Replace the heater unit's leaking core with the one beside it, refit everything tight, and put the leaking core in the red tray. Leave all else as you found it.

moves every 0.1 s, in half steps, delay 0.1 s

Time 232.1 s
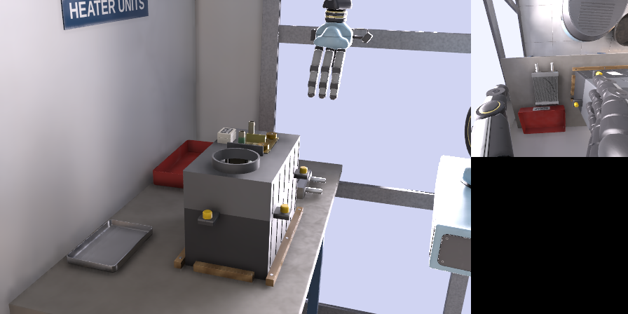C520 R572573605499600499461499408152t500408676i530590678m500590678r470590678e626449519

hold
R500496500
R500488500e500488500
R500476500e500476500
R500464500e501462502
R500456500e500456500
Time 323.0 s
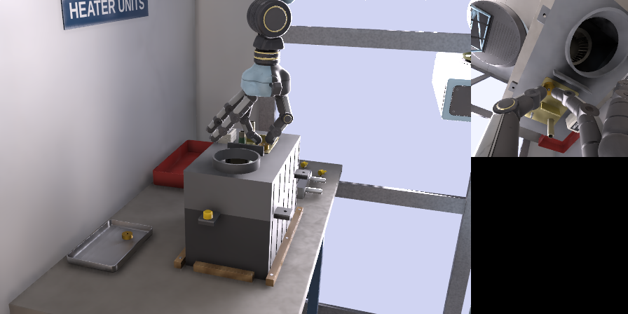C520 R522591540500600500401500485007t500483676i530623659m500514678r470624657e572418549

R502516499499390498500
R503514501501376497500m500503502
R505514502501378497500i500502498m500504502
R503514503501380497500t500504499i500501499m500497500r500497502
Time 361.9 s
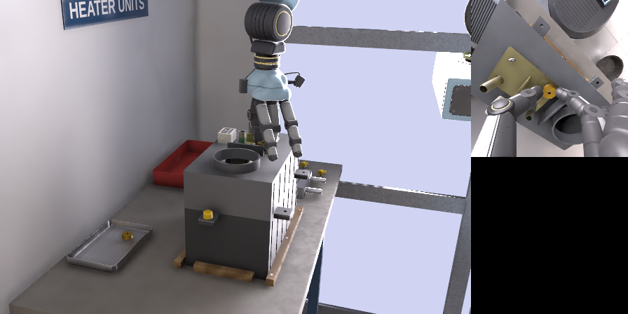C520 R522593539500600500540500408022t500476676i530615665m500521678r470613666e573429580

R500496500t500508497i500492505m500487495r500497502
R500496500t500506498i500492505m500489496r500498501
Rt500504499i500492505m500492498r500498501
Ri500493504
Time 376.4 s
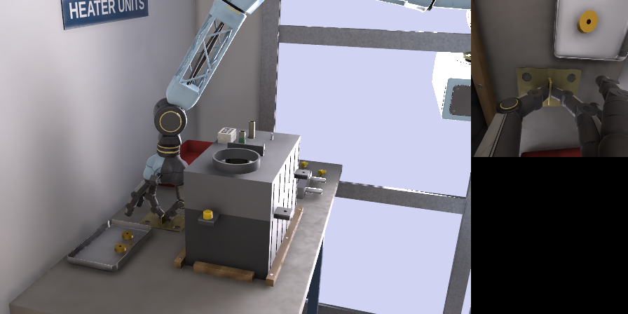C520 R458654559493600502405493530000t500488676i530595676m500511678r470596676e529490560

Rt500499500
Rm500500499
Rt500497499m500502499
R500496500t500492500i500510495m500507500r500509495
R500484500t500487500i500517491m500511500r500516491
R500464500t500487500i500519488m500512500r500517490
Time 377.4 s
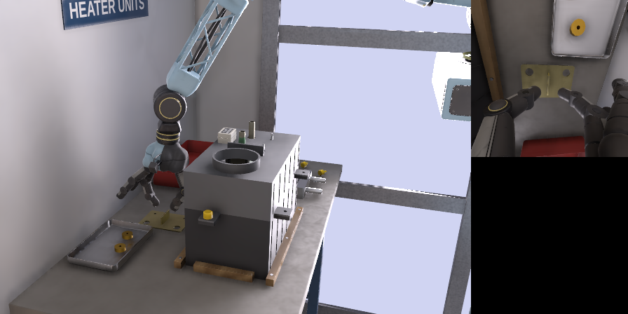C520 R458643559492600502405492530035t500470676i530619662m500528678r470618663e531480560

R506378500i500502498m500505500e541410512
R510378498r500501499
R515378500r500503497
R522380500
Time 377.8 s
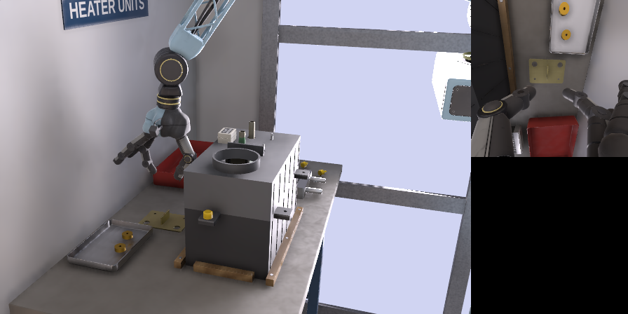C520 R460619559492600502405492530051t500462676i530624657m500536678r470622660e539461561

R530382499
R539386500
R556394499499502496500r500504496
R574408501
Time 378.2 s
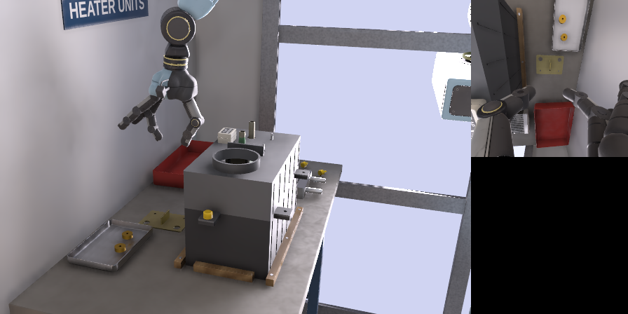C520 R465595559492600502405492530052t500461676i530625657m500536678r470622659e551443561

R595438501499500496500
R610466500498500494500e567436506
R615492497e556450506
R606504501e546460501
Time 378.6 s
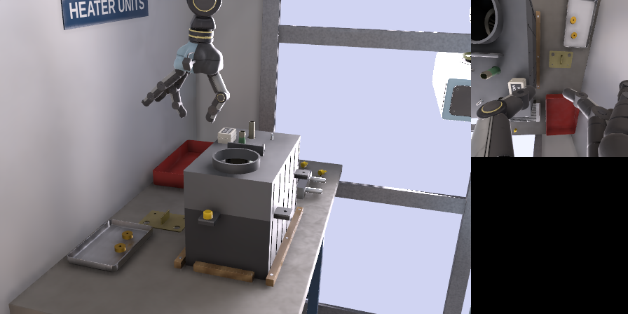C520 R483581559493600502405493530052t500461676i530625657m500536678r470622659e565427560

R577516500500500496500e525480499
R545520499
R517518500
hold
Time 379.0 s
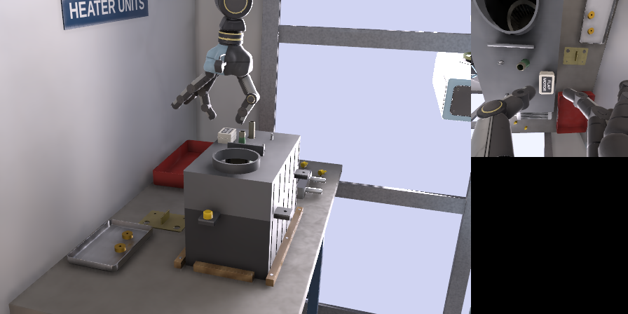C520 R500583559495600502405495531052t500461676i530624657m500536678r470622659e572422560

hold
hold
hold
R500510500
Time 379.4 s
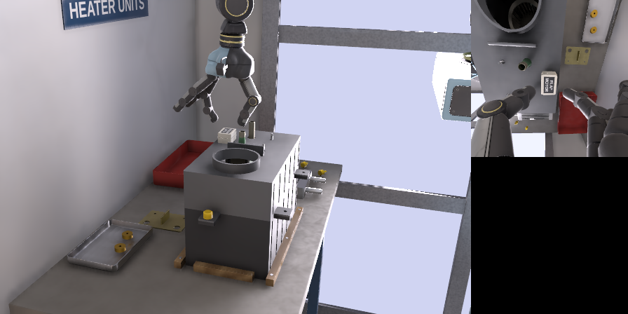C520 R500584559496600502405496531052t500461676i530624657m500536678r470622659e571422560

R500520500
R499534498
R497542499
R500540500
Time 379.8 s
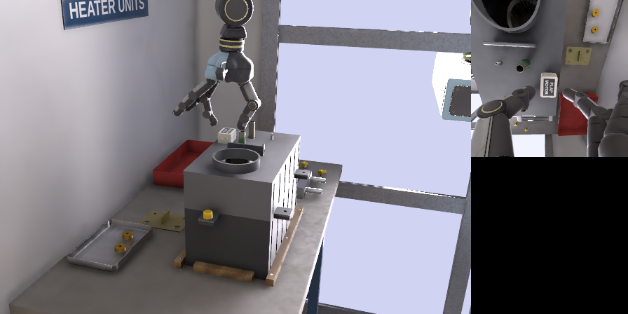C520 R500588559496600502405496530052t500461676i530624657m500536678r470622659e569424561

R500528500
R502514499
R500504500
hold
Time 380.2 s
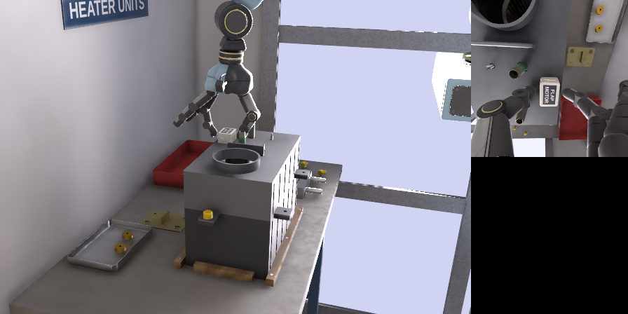C520 R500594558496600502405496531052t500461676i530624657m500536678r470622659e565427560

hold
Rt500503500m500497500r500503498
Rt500504500m500495500
Rt500505500
Rt500504500m500495500
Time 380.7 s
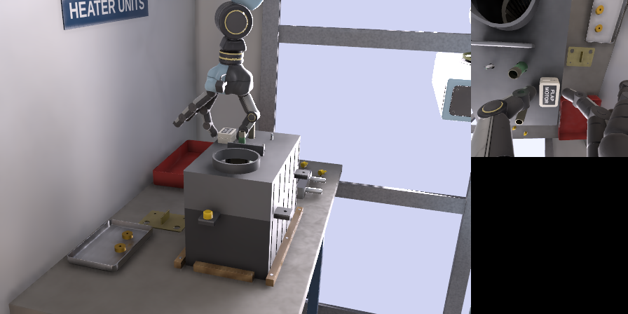C520 R500594559496600502405496531048t500463676i530624657m500534678r470624658e565427560

Rt500504500m500495500
Rt500504500
Rt500504500m500496500
Rt500504500m500496500
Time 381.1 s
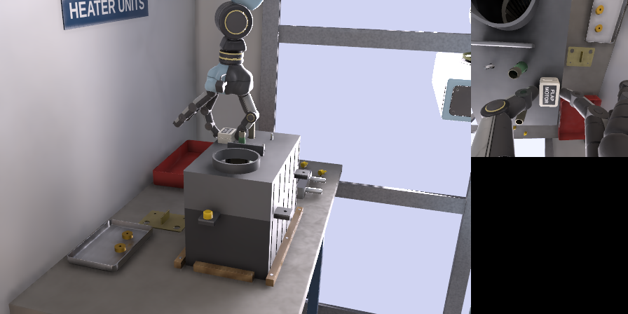C520 R500594559496600502405496531038t500467676i530624657m500528678r470625657e565427560

Rt500504500m500496500
Rt500505499m500492498r500499501
Rt500517494i500494505m500473489r500494505
Rt500529487i500493506m500457477r500493506
R500498500t500533485i500492506m500452473r500492506
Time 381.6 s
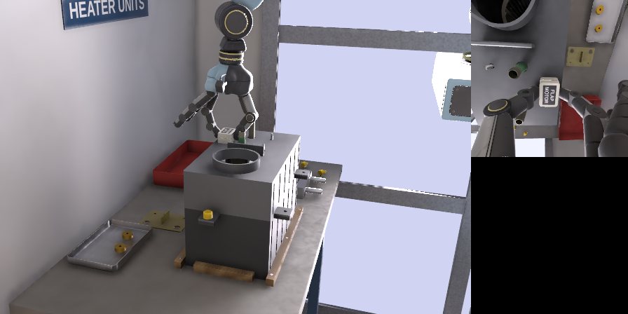C520 R500594559496600502405496531030t500471675i530622659m500525677r470621660e565427560

R498492501t500533485i500492506m500452473r500492506
R497488503i500492506r500492506
R497484503i500492505r500492505
R497480503i500492505r500492505
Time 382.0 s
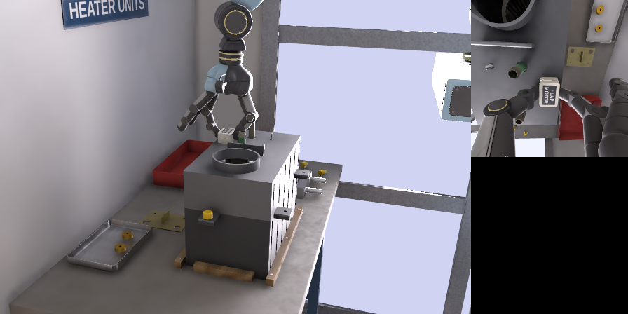C520 R500594559496600502405496531029t500472675i530612667m500524677r470612667e565428561

R497484503i500492505r500492505
R495490504i500492505r500492505
Ri500492505r500492504
Ri500493504r500493504
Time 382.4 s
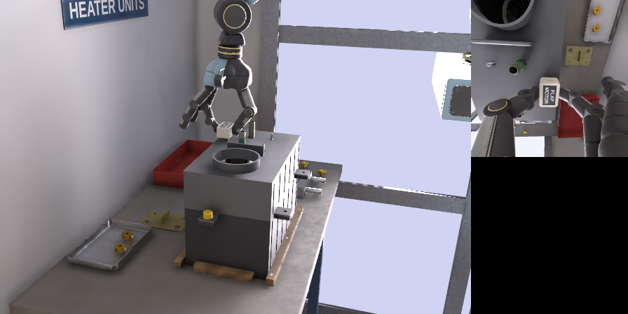C520 R499591560496600502405496531029t500472675i530602673m500524677r470602673e566426561

R502500499r500494503
hold
hold
hold
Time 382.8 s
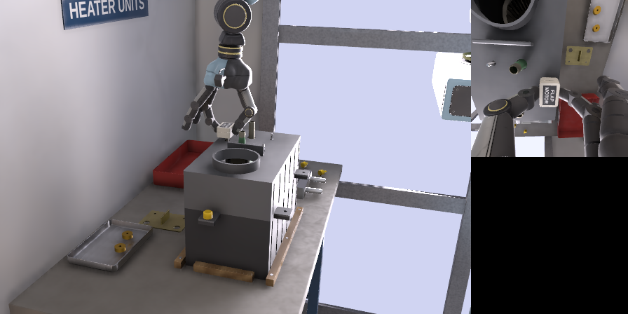C520 R499591559496600502405496531029t500472675i530597676m500524677r470595676e566426561

R500484500
R497472503
R484470526
R472484554
R457510582
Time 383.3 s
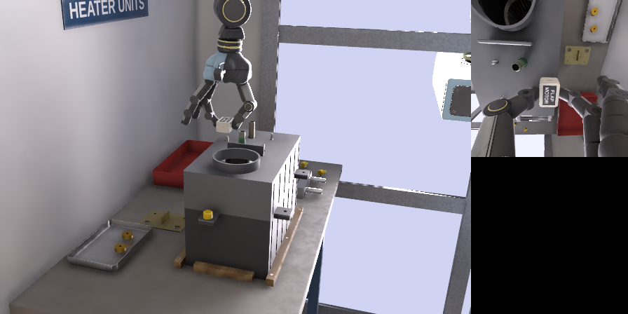C520 R498587561496600502405495531029t500472675i530597676m500524677r470595676e569424561

R450532591
R447546594
R447550594
R452558590
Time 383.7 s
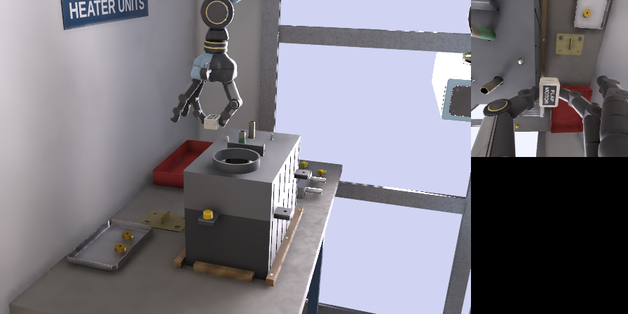C520 R489591578496600501405496531029t500472675i530597676m500524677r470595676e564433572

R455568582e463578553
R461584569503500501500e460584546
R470598555
R482610535
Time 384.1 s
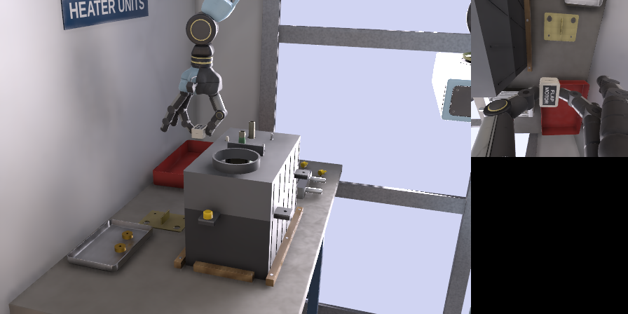C520 R479605595497600501405497531029t500472675i530597676m500524677r470595676e557449583

R490614519
R501616502
R508616488
R515610479
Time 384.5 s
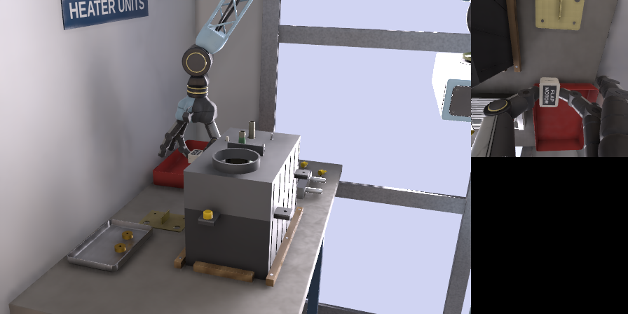C520 R477628600497600501405496531029t500472675i530597676m500524677r470595676e548467587

R515598477
R512576482
R506556489
R502538495
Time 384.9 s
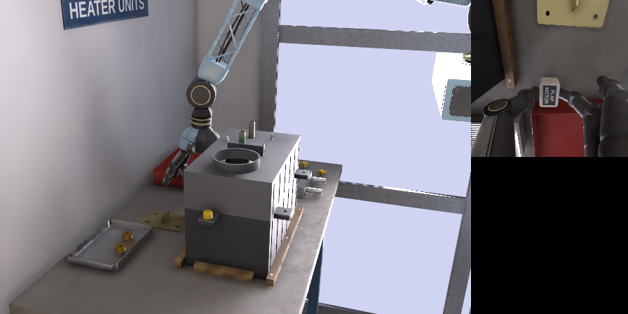C520 R479648596496600502405496531029t500472675i530597676m500524677r470595676e541480586

R501530497
R502518499
hold
hold
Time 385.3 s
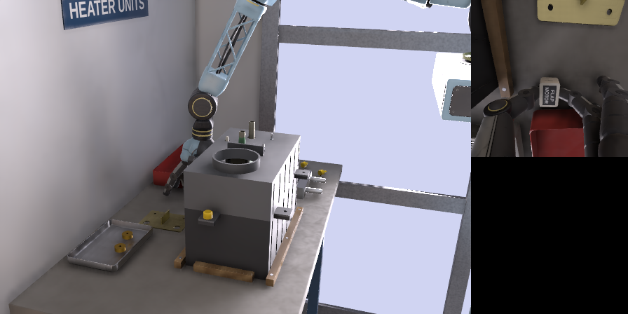C520 R480654596496600502405496531029t500472675i530597676m500524677r470595676e539485585

hold
R500500500t500517494m500474489
Rt500501500m500499500
Rt500499500m500500501
Rm500499500
Rt500499500m500500499
Rm500500499
Rt500496500i500502499m500504500r500502499
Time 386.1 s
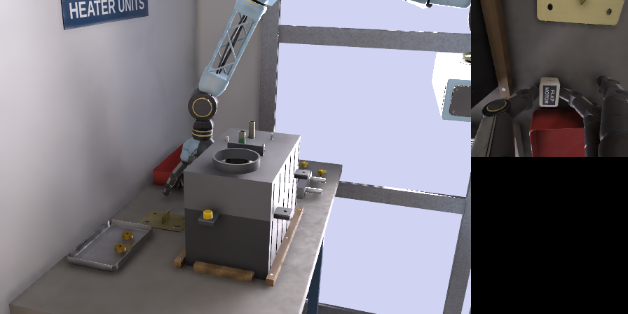C520 R480654596496600502405495531034t500470675i530597676m500527678r470595676e539485585

Rt500492500i500514492m500508500r500515492
Rt500492500i500520487m500508500r500522487
Rt500495500i500520486m500505500r500521486
Rt500497501i500514489m500501501r500514490
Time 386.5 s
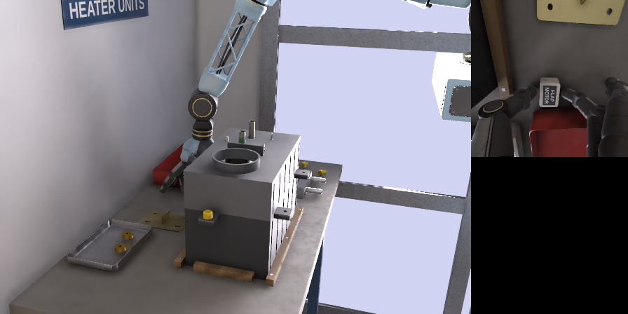C520 R480654596496600502405496531048t500463675i530612667m500534677r470612667e539485585

Rt500500501i500509493r500509493
R500492500r500505495
R500478500i500503498
R498456505r500502498
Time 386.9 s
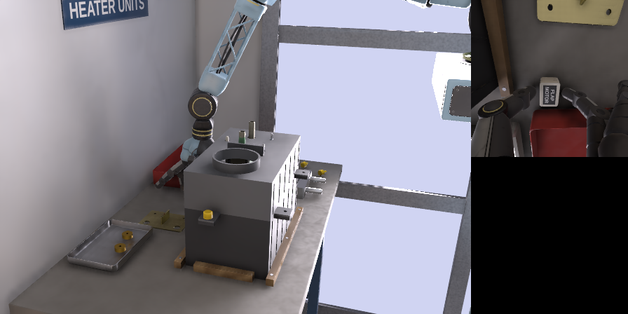C520 R480653596496600502405496531049t500462676i530624658m500535678r470622659e539485585

R493434514t500501500r500503497e524454516
R491416527496500501500r500503497e541446538
R493402542491500504500r500505496
R508402548481500506500r500503497e577444581
